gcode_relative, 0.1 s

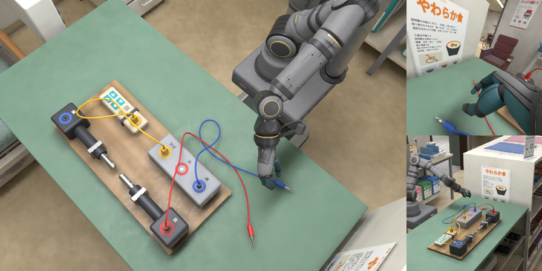R 417 266 105, -11 49 -87, 96 27 3, 15, tips 13 20 104, 13 59 105, 5 36 62. Base. Camera 739 295 996, -29 -27 -92, -70 71 1

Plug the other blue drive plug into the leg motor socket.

G91 G1 X-8.5 Y1.7 Z-13.4 A0.8 B0.4 C-0.4 S14.9
